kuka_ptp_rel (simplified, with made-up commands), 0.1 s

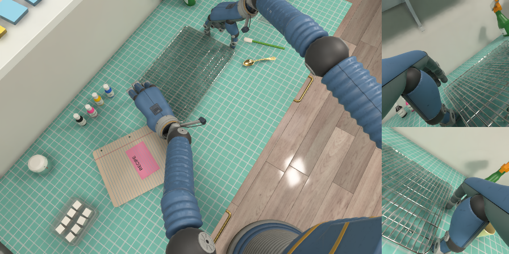R joints 98 21 -33 38 -108 44 114, 891 -668 976, 0 4 -100, 100 4 0, 73, tips 26 7 198, 27 142 200, 10 70 120, -18 65 107. L joints 97 -15 37 55 24 32 -53, 941 -211 1006, 50 -17 -85, -81 27 -52, 90, tips 26 -17 198, 37 -133 200, 7 -133 200, -22 -134 194. Torso joints 385. Camera 454 110 2073, 25 -28 -93, -81 -58 -4

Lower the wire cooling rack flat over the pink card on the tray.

R: PTP_REL {A1 0.26, A2 -0.32, A3 0.06, A4 0.65, A5 0.18, A6 -0.28, A7 -0.29}
R: GRIP(73.4)
L: PTP_REL {A1 -0.22, A2 -0.41, A3 -0.11, A4 -0.72, A5 0.51, A6 -0.25, A7 -0.38}
L: GRIP(92.7)
